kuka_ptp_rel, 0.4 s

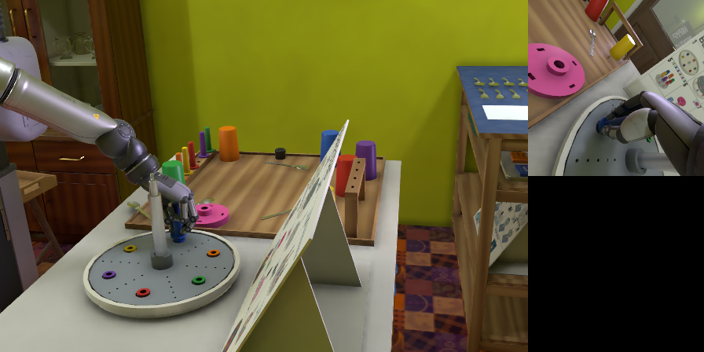R joints 128 48 27 108 -118 -31 72, 535 -206 851, -1 0 -100, 100 7 -1, 10, tips 13 27 105, 17 48 105, 2 50 105, -8 34 55. Torso joints 724. Base. Camera 944 -1129 1336, -23 90 -37, 97 23 -4

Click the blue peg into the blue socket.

PTP_REL {A1 -3.42, A2 -0.16, A3 1.00, A4 -1.29, A5 -3.88, A6 0.61, A7 2.82}
GRIP(0.0)
SET_thumb({thumb_x 0.6, thumb_y 4.9, thumb_z -0.7})
SET_middle({middle_x 2.2, middle_y -3.2, middle_z 0.8})
